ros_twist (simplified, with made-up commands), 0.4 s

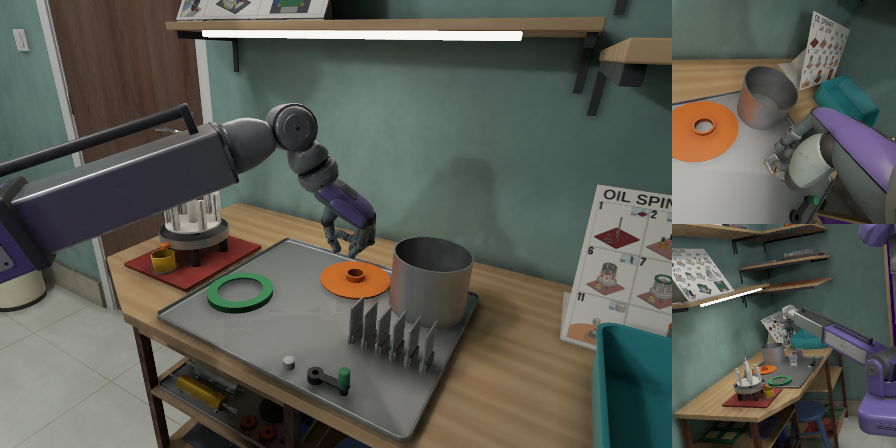R 719 -386 171, 3 16 -99, 54 -83 -12, 12, tips 14 34 121, 23 61 123, 6 61 123, -9 31 78, -18 32 70. Base. Camera 193 -738 484, 75 53 -39, 59 -81 3

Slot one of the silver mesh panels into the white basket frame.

twist: {linear: {x: -0.015, y: -0.241, z: -0.036}, angular: {x: 0.06, y: -0.01, z: -0.62}}
gripper: {position: 0.012}
thumb: {thumb_x: 0.000, thumb_y: 0.000, thumb_z: 0.000}
index: {index_x: 0.000, index_y: 0.000, index_z: 0.000}
middle: {middle_x: 0.000, middle_y: 0.000, middle_z: 0.000}
ring: {ring_x: 0.000, ring_y: 0.000, ring_z: 0.000}
little: {little_x: 0.000, little_y: 0.000, little_z: 0.000}
cmd_vel: {linear: {x: 0.000, y: 0.000}, angular: {z: 0.000}}
